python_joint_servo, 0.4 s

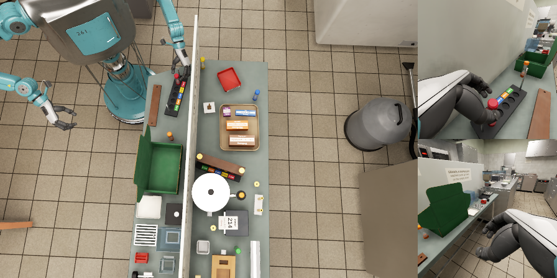R joints 11 86 -38 137 14 -39 122, 402 -267 242, 27 58 -77, 91 -42 0, 33, tips 15 23 124, 23 71 126, 6 71 125. L joints -26 28 7 123 36 -42 44, 365 272 113, 26 -59 -76, -91 -42 2, 42, tips 15 -18 125, 24 -75 126, 6 -75 125. Torso joints 409. Base. Camera 1059 82 1504, -22 12 -97, 47 88 0
right.servo_j([0.189, 1.497, -0.657, 2.394, 0.248, -0.678, 2.127])
right.gripper.move(0.033)
right.move_thumb(0.015, 0.023, 0.124)
right.move_index(0.023, 0.071, 0.126)
right.move_middle(0.006, 0.071, 0.125)
left.servo_j([-0.449, 0.484, 0.130, 2.142, 0.637, -0.737, 0.775])
left.gripper.move(0.042)
left.move_thumb(0.015, -0.018, 0.125)
left.move_index(0.024, -0.075, 0.126)
left.move_middle(0.006, -0.075, 0.125)
torso.move(0.409)
base.move(0.000, 0.000, 0.000)

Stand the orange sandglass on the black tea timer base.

right.servo_j([0.191, 1.495, -0.657, 2.393, 0.251, -0.679, 2.125])
left.servo_j([-0.336, 0.405, 0.138, 2.292, 0.487, -0.974, 0.929])
left.move_index(0.024, -0.076, 0.126)
left.move_middle(0.006, -0.076, 0.125)
